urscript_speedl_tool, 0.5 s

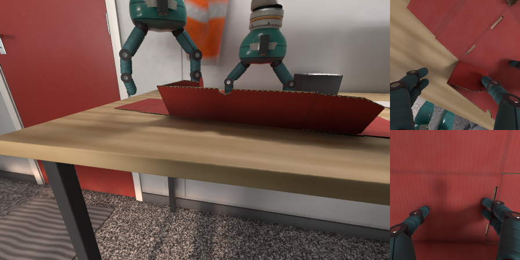R 136 78 374, 0 100 0, 96 0 -28, 99, tips 0 -58 145, 12 58 146, -12 59 146. L -57 28 320, 1 100 1, 95 -1 32, 101, tips 0 60 146, 12 -58 147, -12 -58 147. Base. Camera 97, 0 35 94, 100 0 0

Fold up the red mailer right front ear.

speedl(in_tool([-0.046, 0.060, -0.174, 0.00, 0.00, -0.29]), a=5) # right
rq_move(54) # right
set_thumb([0.000, -0.002, -0.001]) # right
set_index([0.000, 0.003, 0.000]) # right
set_middle([0.000, 0.000, 0.000]) # right
speedl(in_tool([0.026, 0.143, -0.109, 0.01, 0.00, 0.52]), a=5) # left
rq_move(52) # left
set_thumb([0.000, 0.000, 0.000]) # left
set_index([0.000, 0.000, 0.000]) # left
set_middle([0.000, 0.000, 0.000]) # left
set_base([0.000, 0.000, 0.000])
